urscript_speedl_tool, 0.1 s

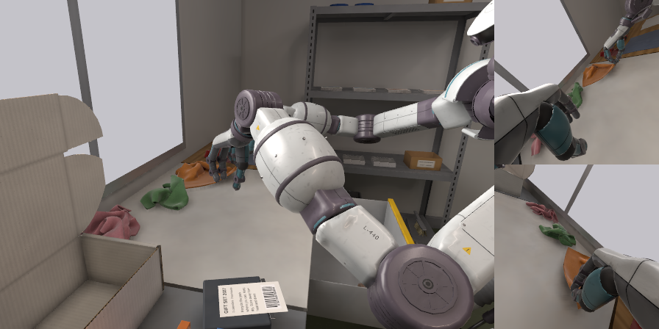R -26 402 1243, -12 99 -2, -97 -12 -22, 0, tips 22 55 150, 30 67 153, 6 68 153. L -47 307 808, -6 99 8, 66 10 -75, 47, tips 22 -24 153, 30 -91 154, 6 -92 154. Base. Camera 1273, 0 31 95, 100 -1 0

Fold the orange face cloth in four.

speedl(in_tool([0.070, -0.089, -0.011, 0.01, -0.02, 0.08]), a=5) # right
rq_move(255) # right
set_thumb([0.000, 0.000, 0.000]) # right
set_index([0.000, 0.000, 0.000]) # right
set_middle([0.000, 0.000, 0.000]) # right
speedl(in_tool([0.000, 0.000, 0.000, 0.00, 0.00, 0.00]), a=5) # left
rq_move(155) # left
set_thumb([0.000, 0.000, 0.000]) # left
set_index([0.000, 0.000, 0.000]) # left
set_middle([0.000, 0.000, 0.000]) # left
set_base([0.000, 0.000, 0.00])
